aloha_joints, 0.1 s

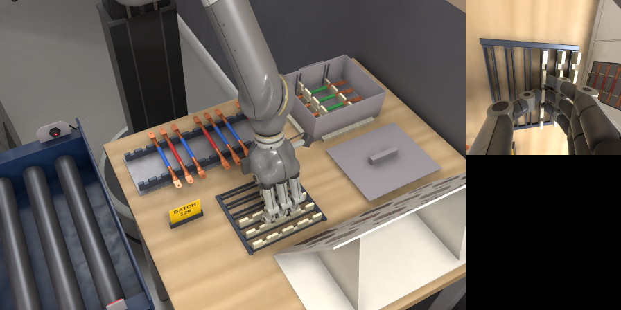R joints 9 58 13 85 -31 32 10, 737 0 869, 21 0 -98, 98 -3 21, 3, tips 0 -15 175, 30 11 178, 0 12 178, -30 12 178. Torso joints 862. Base. Camera 1222 -352 1714, -58 30 -75, 47 88 -1
[0.151, 1.010, 0.223, 1.484, -0.543, 0.555, 0.176, 0.02, 0.000, -0.015, 0.175, 0.030, 0.011, 0.178, 0.000, 0.012, 0.178, -0.030, 0.012, 0.178, 0.862, 0.000, 0.000, 0.000]

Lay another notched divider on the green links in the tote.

[0.151, 1.011, 0.222, 1.485, -0.543, 0.554, 0.177, 0.00, 0.000, -0.005, 0.171, 0.030, 0.007, 0.176, 0.000, 0.009, 0.176, -0.030, 0.006, 0.175, 0.862, 0.000, 0.000, 0.000]
